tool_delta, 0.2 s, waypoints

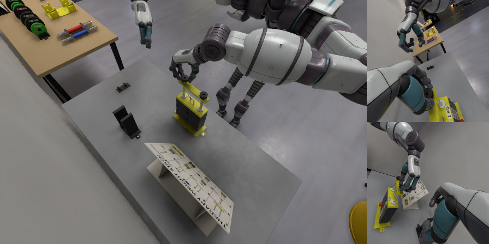R -141 491 676, 3 95 -31, 12 -31 -94, 27, tips 24 26 134, 25 91 135, 9 55 93. L 23 546 548, 0 100 0, 87 0 -50, 25, tips 21 -32 153, 34 -76 154, 8 -79 154. Base. Camera 881, 3 87 50, 100 -3 0

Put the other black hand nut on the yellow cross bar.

R500500500500500500501t500500500i500500500m500500500 L500502507500500500485t501488497i499506498m500506497 B500500500
